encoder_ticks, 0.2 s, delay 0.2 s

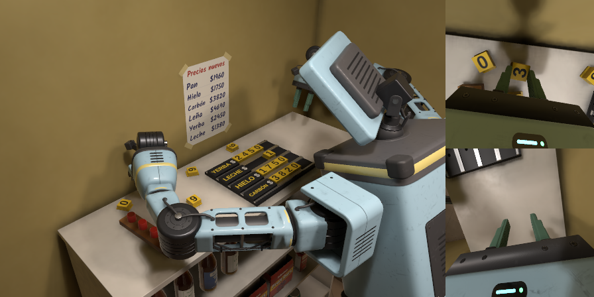R joints 128 34 -95 57 -62 94 -72, 614 -253 114, -5 34 -94, 99 13 0, 44. L joints 111 64 -77 86 -99 83 23, 586 459 41, 34 1 -94, 2 -100 0, 33. Torso joints 441. Base. Camera -335 820 766, 70 -50 -52, -59 -81 -1
3505,2439,965,2702,1343,3119,1233,44,3312,2779,1166,3025,922,2989,2304,33,441,0,0,2048

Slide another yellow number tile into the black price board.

3508,2439,966,2702,1343,3120,1234,44,3369,2731,1160,3114,965,3031,2268,24,440,0,0,2048
